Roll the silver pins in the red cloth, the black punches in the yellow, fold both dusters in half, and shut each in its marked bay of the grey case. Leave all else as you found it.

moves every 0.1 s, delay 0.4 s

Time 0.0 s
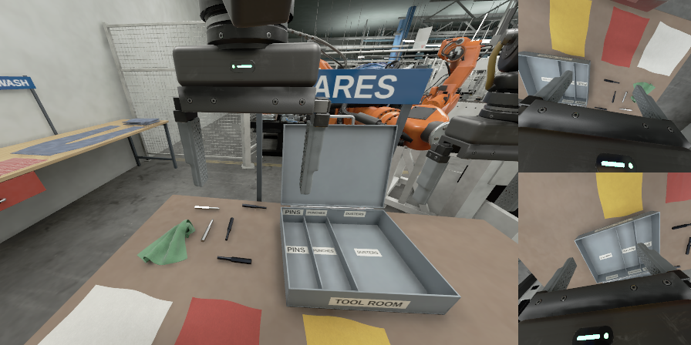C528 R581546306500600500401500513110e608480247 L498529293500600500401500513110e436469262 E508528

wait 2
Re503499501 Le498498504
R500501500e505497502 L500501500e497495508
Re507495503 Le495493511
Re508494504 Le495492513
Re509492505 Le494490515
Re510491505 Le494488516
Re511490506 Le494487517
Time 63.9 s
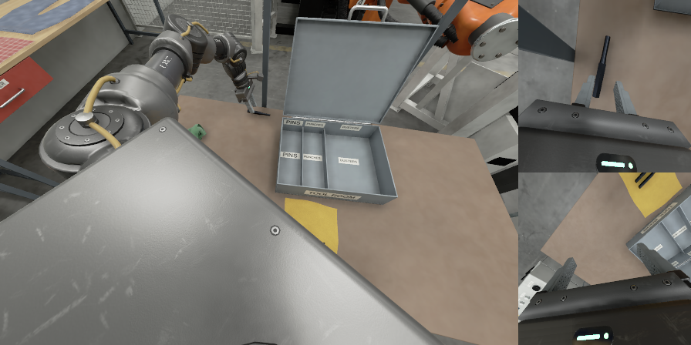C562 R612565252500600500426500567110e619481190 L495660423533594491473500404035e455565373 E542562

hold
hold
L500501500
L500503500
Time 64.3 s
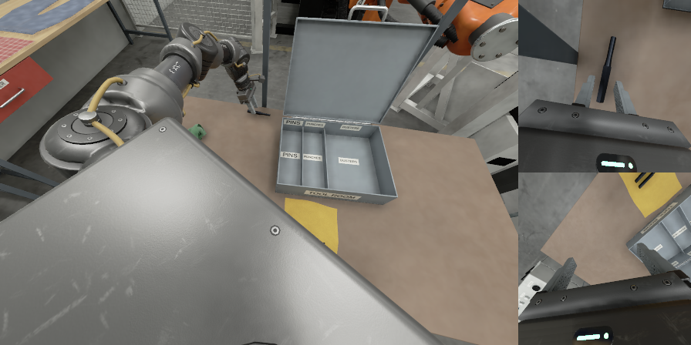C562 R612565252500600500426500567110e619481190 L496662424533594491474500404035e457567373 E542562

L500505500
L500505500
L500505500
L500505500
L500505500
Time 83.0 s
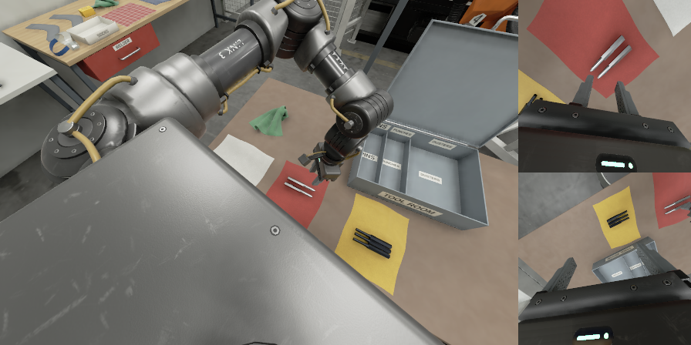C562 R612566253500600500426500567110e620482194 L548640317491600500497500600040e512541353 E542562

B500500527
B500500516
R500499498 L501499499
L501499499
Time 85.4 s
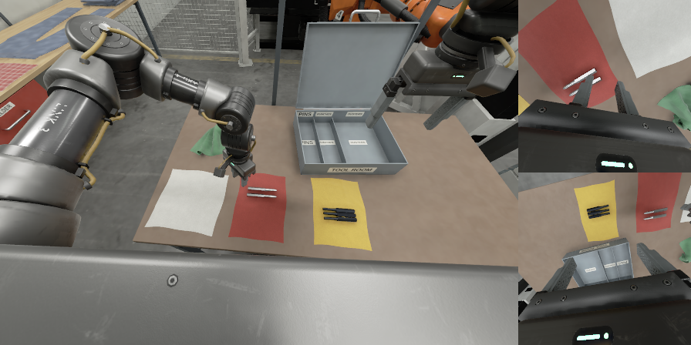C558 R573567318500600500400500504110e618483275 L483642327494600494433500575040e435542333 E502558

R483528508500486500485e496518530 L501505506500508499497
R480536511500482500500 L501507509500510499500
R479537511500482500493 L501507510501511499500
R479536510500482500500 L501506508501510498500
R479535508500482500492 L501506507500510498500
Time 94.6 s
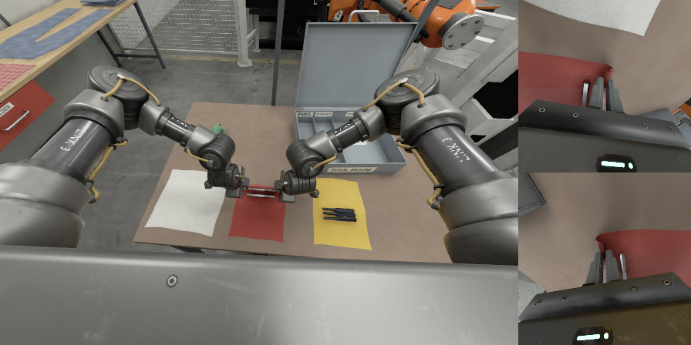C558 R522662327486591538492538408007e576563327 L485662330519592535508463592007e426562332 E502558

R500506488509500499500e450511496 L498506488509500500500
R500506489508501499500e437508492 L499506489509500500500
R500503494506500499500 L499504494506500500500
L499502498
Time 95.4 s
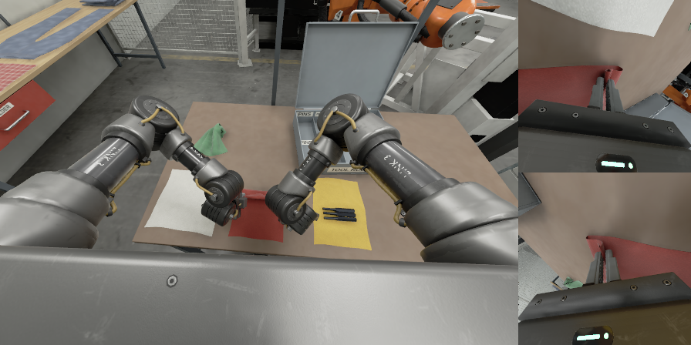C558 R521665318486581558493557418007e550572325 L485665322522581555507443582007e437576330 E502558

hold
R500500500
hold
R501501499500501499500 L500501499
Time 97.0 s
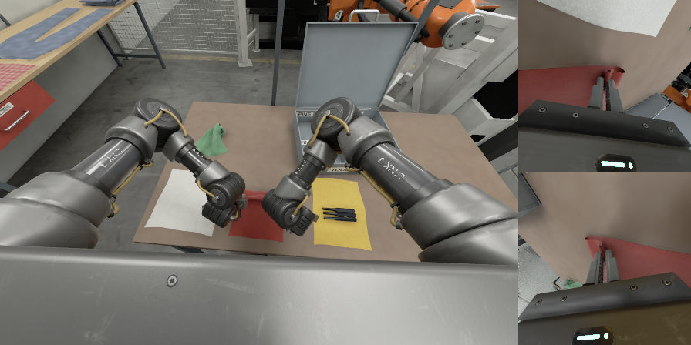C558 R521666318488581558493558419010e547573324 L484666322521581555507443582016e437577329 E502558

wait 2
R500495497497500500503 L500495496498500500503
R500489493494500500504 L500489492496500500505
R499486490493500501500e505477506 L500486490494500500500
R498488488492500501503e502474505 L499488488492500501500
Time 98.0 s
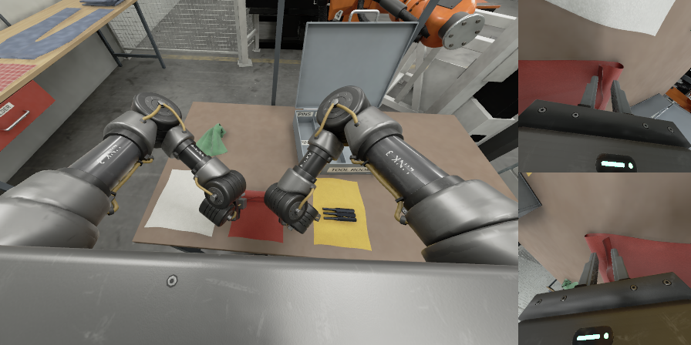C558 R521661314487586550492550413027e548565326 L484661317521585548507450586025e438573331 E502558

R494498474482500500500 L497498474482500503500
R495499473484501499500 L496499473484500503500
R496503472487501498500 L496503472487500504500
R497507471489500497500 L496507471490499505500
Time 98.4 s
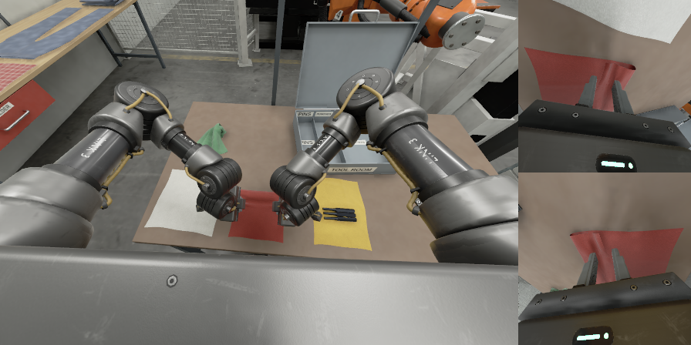C558 R519659305488595527492526404030e559559328 L482659308517595526508473596029e431568331 E502558

R498509470491500497500 L497509470491499505500e519507498
R498508472492501497500 L498508473492500505500
R499505482 L498505483
R499502493498500499500 L499502493
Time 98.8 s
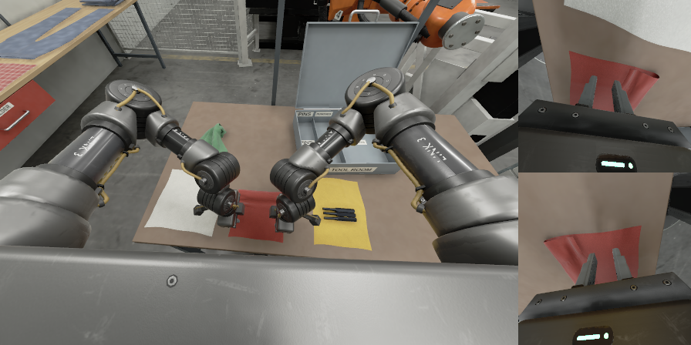C558 R517660293491599508492507401030e560561328 L481660297511599507508492599029e432569331 E502558

R500500499
hold
R501501500 L500501500
R500505499500500498500 L500506499500500502500
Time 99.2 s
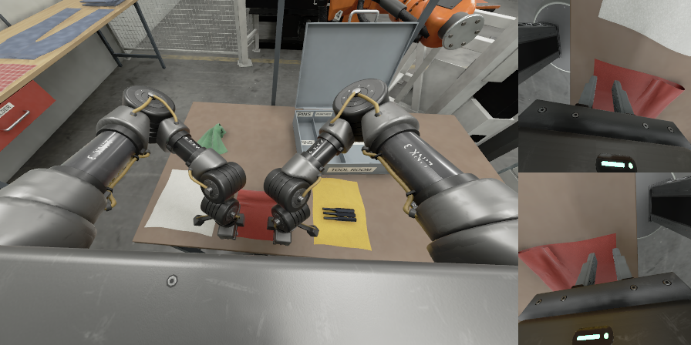C558 R517662286494600501491500400030e556565327 L480662289507600500508499600029e437571331 E502558

R500510498500500497500e488505497 L499511497500500505500
R500513497500500496500 L498512497500500505500
R501512497499500496500 L498511498500500504500
R501509498 L499509498
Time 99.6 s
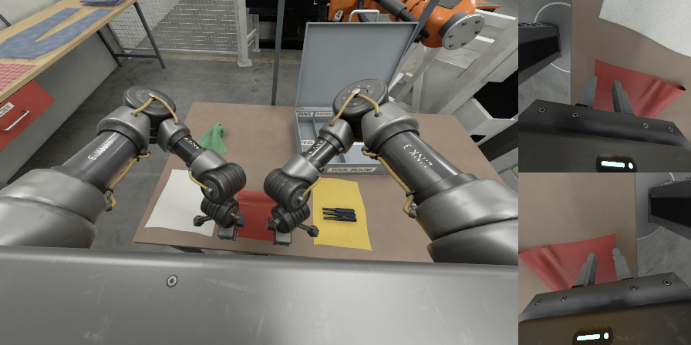C558 R517663285495600500491500400030e555566327 L480663289506600500508500600029e437572331 E502558

R500506499 L500507499500500501500
hold
hold
hold
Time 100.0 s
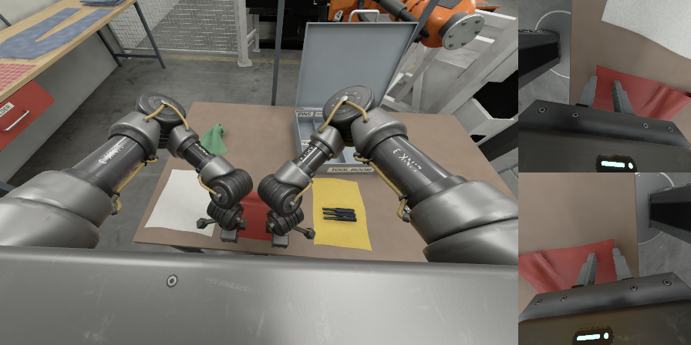C558 R517668284500600499491499400030e552569326 L479668288500600500509500600029e442575330 E502558

R500500500
R500501500 L500501500
R500502500
R500502500 L500502500
R500503500
hold
R500502500500500500495 L500502500500500500497
R500502501 L500502501
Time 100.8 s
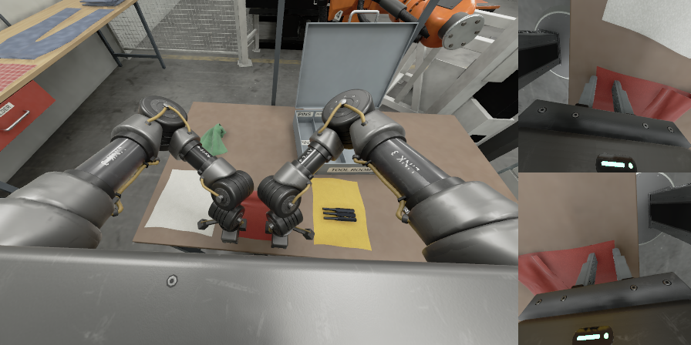C558 R517669284500600500491500400030e552570326 L479669288500600500509500600029e442576330 E502558

R501502502500500500490 L500502502500500500490
L500502503500500500495
R500502502500500500497 L500502503500500500497
R500502503 L500502503
R501502504500500500496 L500502503500499500490
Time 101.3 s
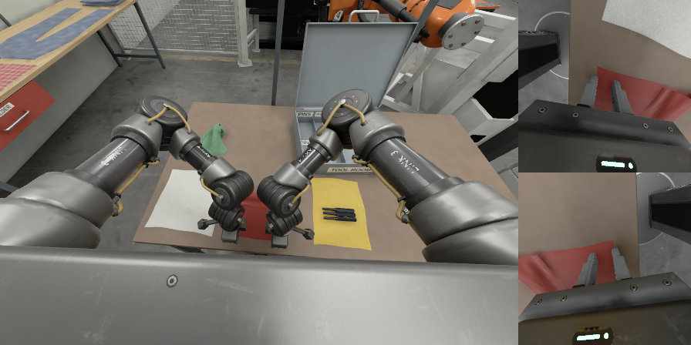C558 R517669285500600500492500400020e552570326 L480669288500600500509500600019e442576330 E502558

R501502504 L500502504
R501502503500500500497 L500502504500500500497
R500502503
R500502503500500500497 L500502503
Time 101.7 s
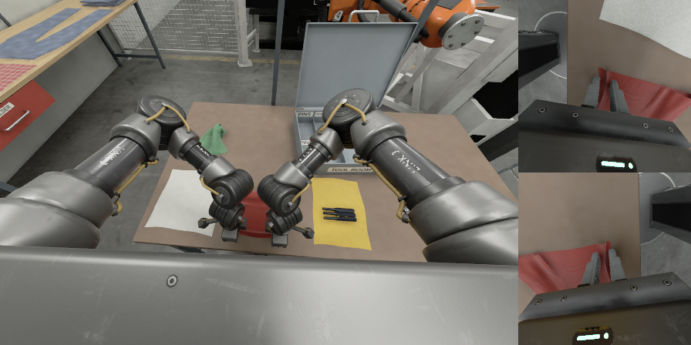C558 R517669286500600500492500400013e552569326 L480669289500600500508500600011e441576330 E502558

R501502504 L500502504
R501502504500500500495 L500502504500500500495
L500502503
R500502503 L500502503
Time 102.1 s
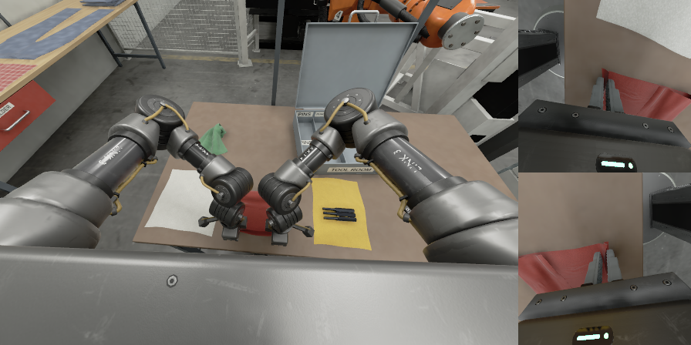C558 R517669287500600500492500400005e553569326 L480669290500600500509500600007e440576330 E502558

hold
hold
hold
hold
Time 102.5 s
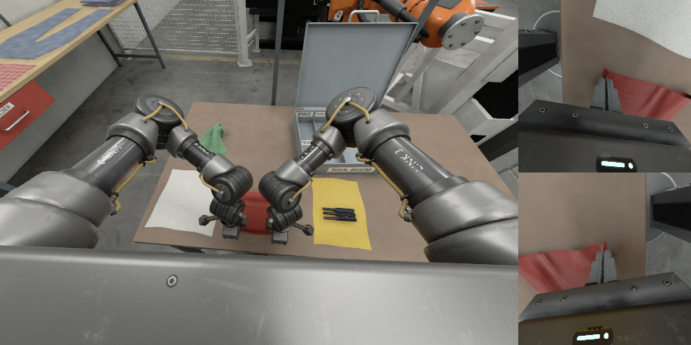C558 R517669288500600500492500400002e554569326 L480669291500600500509500600002e440575330 E502558

hold
R501492506500500501500 L500492506
R501481511500500502500 L501481512500499499500
R501476515499500502500 L502476516499499498500
R502477517498500502500 L502477517498500499500
R502480520497500502500 L502480519497500499500
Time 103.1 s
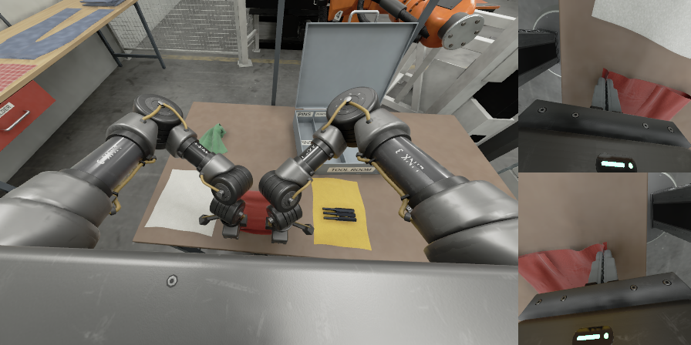C558 R517668288499600500492500400002e555568326 L480668292500600500508500600002e439574331 E502558

R502481522497500502500 L503482521496500499500
R503483522497500502500 L503483522496500499500
R503484522496500501500 L503483522496500499500
R503486524496500501500e518481500 L503485524496500499500
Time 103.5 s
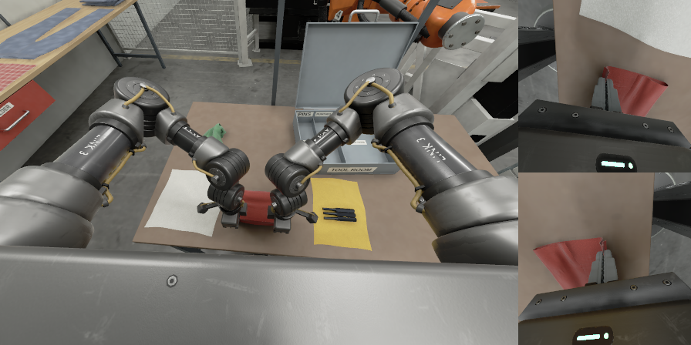C558 R518658296496600497492497400002e563558328 L481658299502600497508503600002e434564333 E502558

R503488525496500501500e516485499 L503489525497500499500
R503492527497500501500e515491499 L503492526497500499500
R503494528497500501500e513494499 L503494527497500500500
R504496528497500500500e506494499 L504496528497500500500
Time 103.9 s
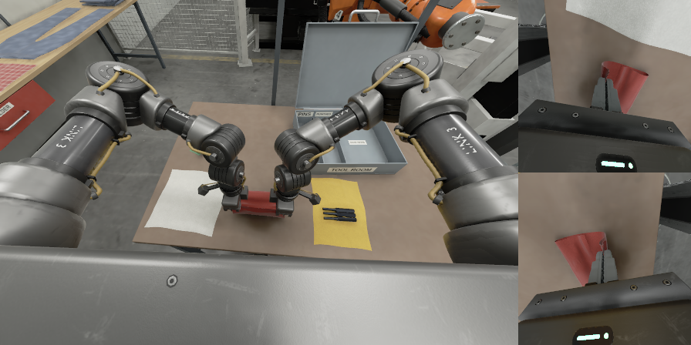C558 R519651305494600492492492401002e572550328 L482651309503600491508509599002e427557333 E502558

R504498528497500500500 L504498528497500500500
R504500528497500500500 L503499528497500500500
R503503527497500500500 L503503527497500501500
R503507526497500500500 L503507526497499501500
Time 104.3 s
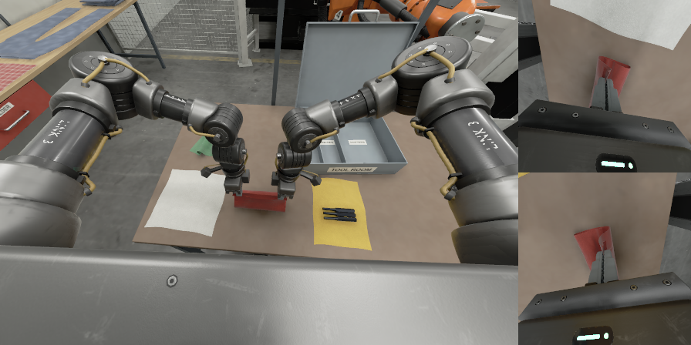C558 R521648317494599487492487401002e577547328 L483648320504599486508513599002e426554333 E502558

R503512525497500501500 L503512524497499500500
R503516524497500501500 L502516523497500500500e514507500
R502517522497500500500 L502518522497500500500
R502518521497500500500 L502518521497500500500
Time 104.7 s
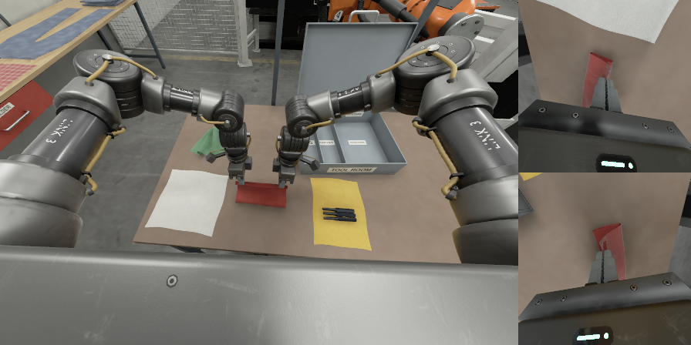C558 R522650328493598482492482402002e577548328 L485650332503598481508518598002e429554333 E502558

R502520520498500500500 L501519519497500500500
R502522518498501500500 L501522518
R501521515 L501522515499500501500
R501514510499500500500 L501514509
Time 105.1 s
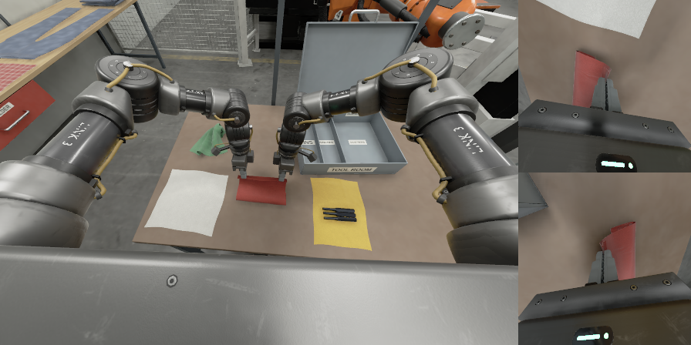C558 R523657338493597477493477403002e573553328 L486657341503597476508523597002e436558333 E502558

hold
hold
hold
hold
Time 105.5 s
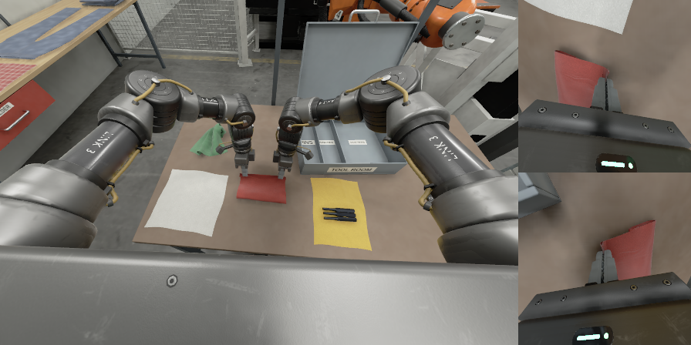C558 R523665344492596475492474404002e567560328 L486665347503596474508526596002e444564332 E502558

hold
hold
R500501502 L500501502
R500502505 L501502504
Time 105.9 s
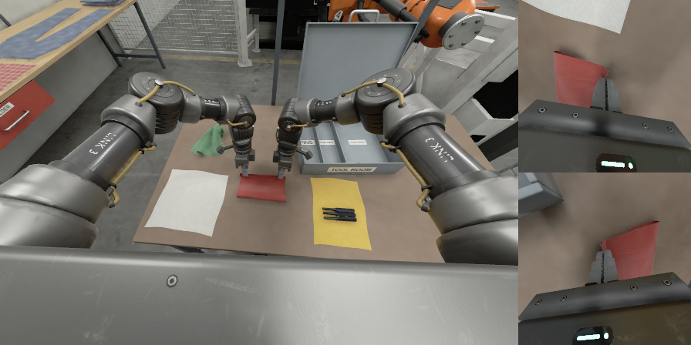C558 R524665344492596475492474404002e567560328 L486665347503597474508525596002e444564332 E502558

R501503507 L501503506
R501503508 L501503506
R501502508 L501503506
R501502507 L502502505499500499500
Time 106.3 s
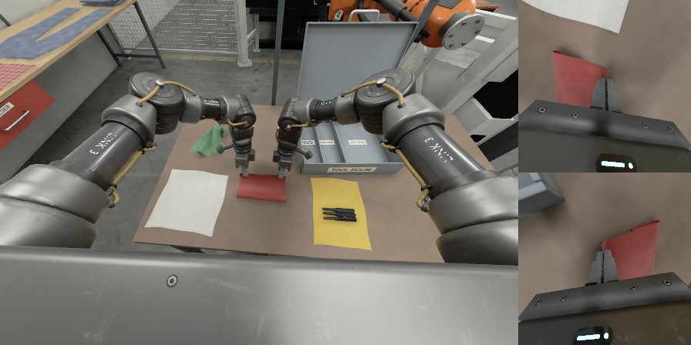C558 R524665345492596475492474404002e566561328 L486665348503597474507526596002e445565332 E502558

R501502507 L502502505
R501502507 L501502505500500500500
L500502503
R500501501
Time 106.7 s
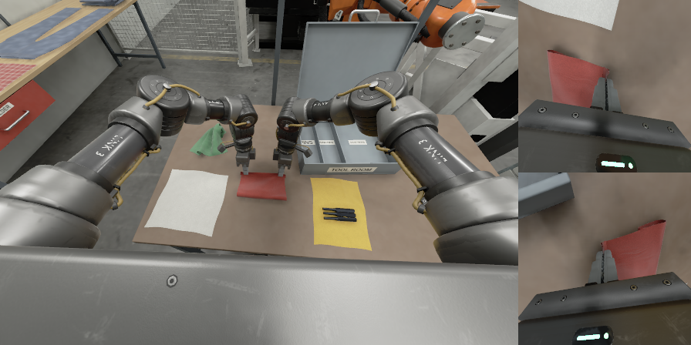C558 R524666348492596474492474404002e564562328 L487666351503596473508526596002e448566331 E502558

hold
R500500500
hold
R500500500500500500516 L500499500500500500516
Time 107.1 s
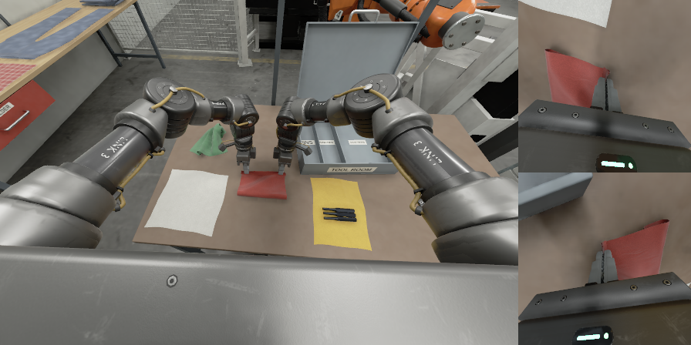C558 R524667350492596475492474404002e562563327 L487667352503596473508526596002e450567331 E502558

R500499500 L500499501
L500499501
R500499501
L500499500
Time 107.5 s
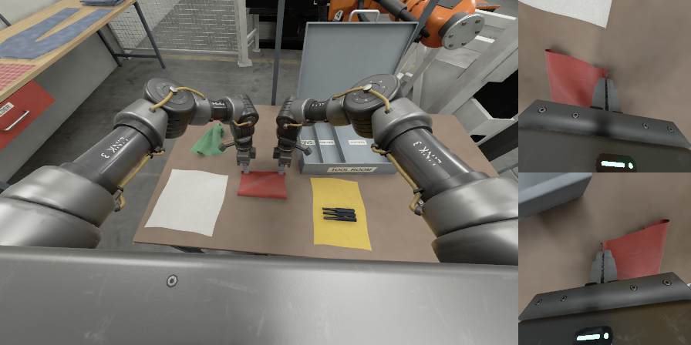C558 R524667351492596475492474404002e562563328 L487667352503596474508526596002e449567331 E502558

R500499500
hold
hold
hold
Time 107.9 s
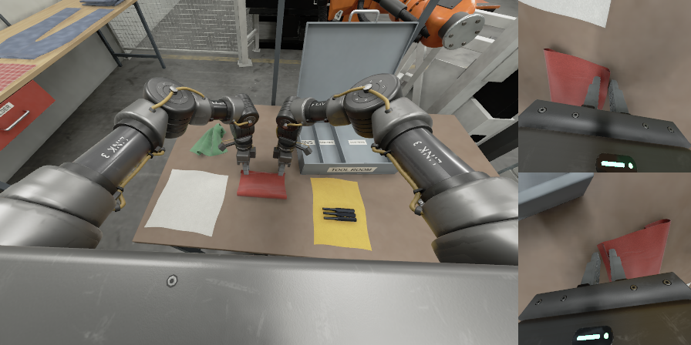C558 R524667351492596475492474404018e562563328 L487667352503596474508526596018e450566331 E502558

R501498504500500500503 L501498504500500500503
R501495509 L501495508
R501493511 L501494510
R500493510501500500507 L501494509500500500504
R501489508503500498500 L501491508503500501500
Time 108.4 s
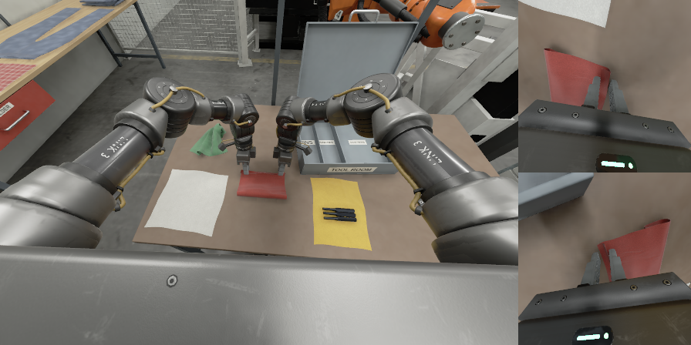C558 R524666351492596475492474404018e562563328 L487667353503596473508526596018e450566331 E502558

R503483506505499497504 L501486508506501502505
R504478502508499496500 L501481505508501503500
R503477500509499496500 L500479502509501503500
R502485499506500497500 L500485500507501502500
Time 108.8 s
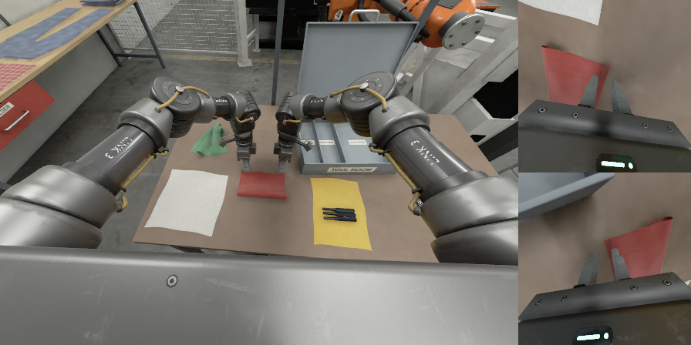C558 R525664355493597475492475404026e560561328 L488664357503596474508526596025e453565331 E502558

R501495499
hold
R500500501
hold
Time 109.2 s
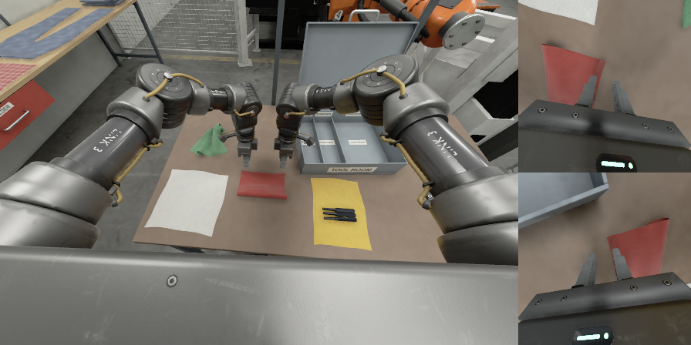C558 R526655356498599486492486401030e565552329 L488656359499599485508515599030e448558332 E502558

hold
hold
L500499499
hold
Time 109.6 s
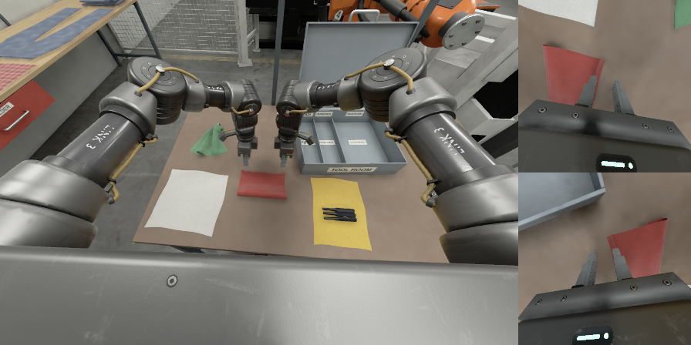C558 R526655356499599487492486401030e565552328 L488656358499599486508514599030e448557332 E502558

hold
R500500499
hold
R505493492502500499500 L502499490502500500512
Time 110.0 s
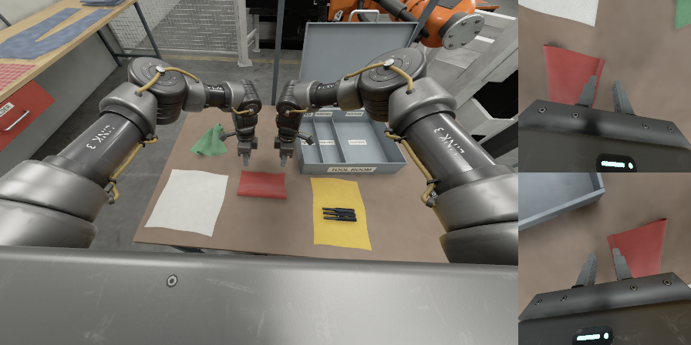C558 R526655356499599487492486401030e565552328 L488656358499599486509514599030e448557332 E502558

R515481480505500499500 L506497474505499499500e481491503
R522472470508500499500 L509494461508499499524e478491503
R526468466509500500500 L511493456509500499500
R529470466507500500500 L512495460507500499511
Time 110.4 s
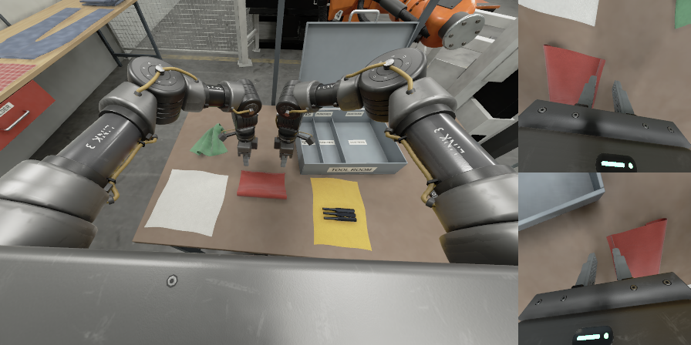C558 R526655356499599487492487401030e566551328 L488656358499599487508514599030e447557333 E502558

R532476467 L512500468
R535479468 L512505474501500500500
R536480468 L513508478
R538480467 L514508479500500500504
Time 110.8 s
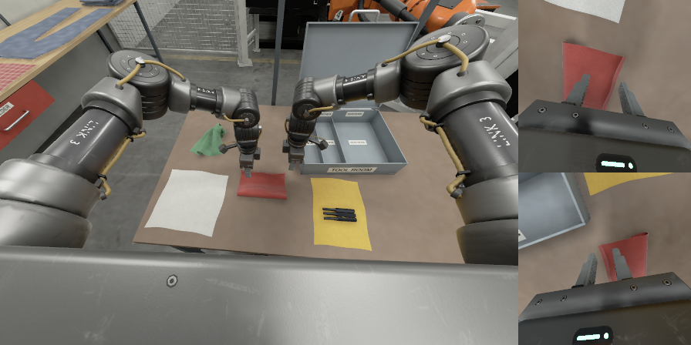C558 R535643344500600499492499400030e586540326 L492654343500600498508502600058e440555334 E502558

R538480467 L514507479
R529485473 L511506483
R515493486 L505504492
L500501499
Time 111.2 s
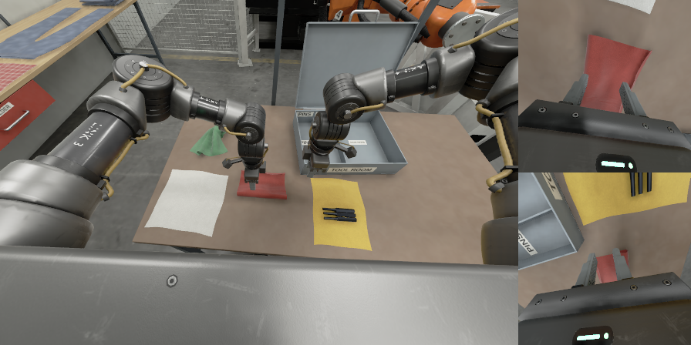C558 R550634330500600500492500400030e604533318 L497656331500600500508500600062e444558332 E502558

hold
hold
hold
hold
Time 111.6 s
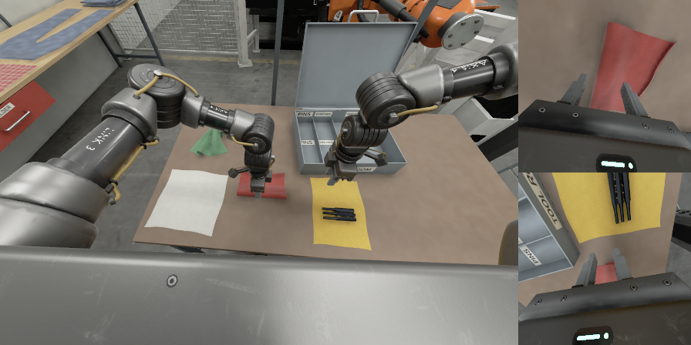C558 R559629321500600500492500400030e612530314 L500658327500600500508500600062e447560333 E502558

R501500499
hold
hold
hold
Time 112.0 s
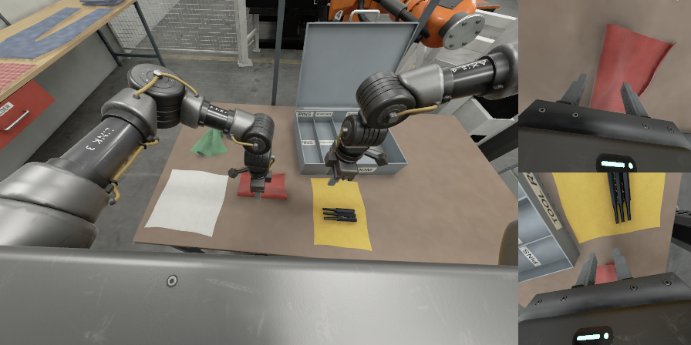C558 R560629321500600499492499400030e612530314 L500658326500600500508500600062e447560332 E502558

hold
L500507500
L500514501500501500500
L500518501e505510498
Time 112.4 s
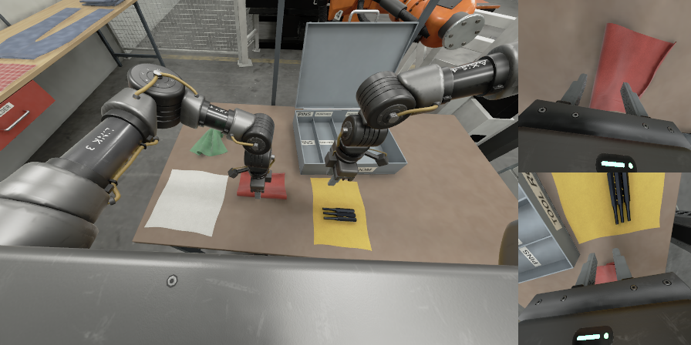C558 R560629321500600499492499400030e612530314 L500658326500600500508500600062e447560332 E502558

L499516501
L499510501
hold
hold
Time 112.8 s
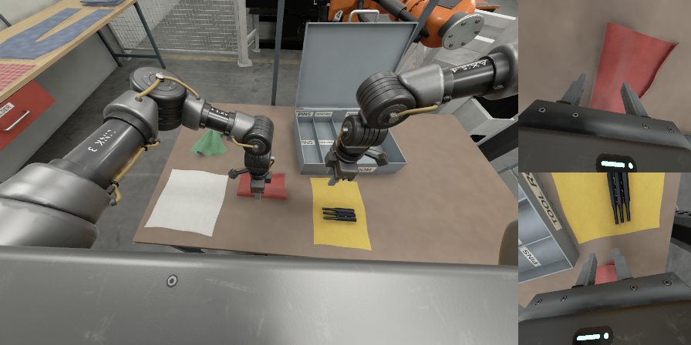C558 R560629321500600499492499400030e612530314 L500662327500600500508500600062e448563332 E502558

hold
L500501500
L500503500
L500505500
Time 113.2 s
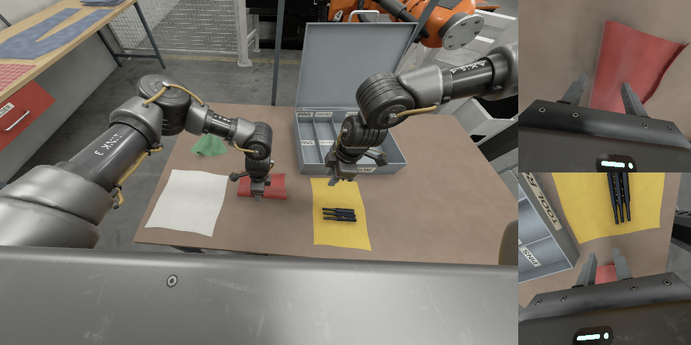C558 R560629321500600499492499400030e612530314 L500666327500600500508500600062e448565331 E502558

L500505500500500501500
L500505500
L500505499
hold
L500501500
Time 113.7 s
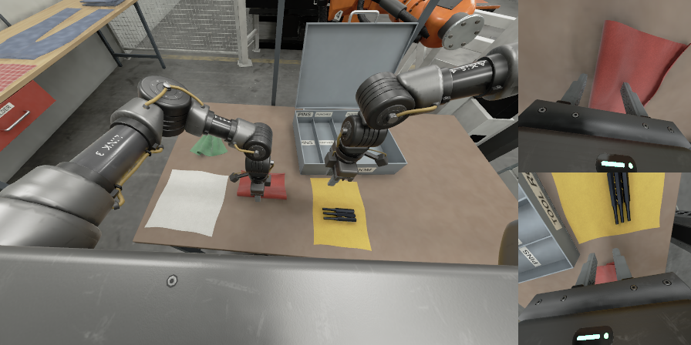C558 R560629321500600499492499400030e612530314 L500667327500600500508500600062e449566331 E502558

hold
hold
hold
L500500499500500499497
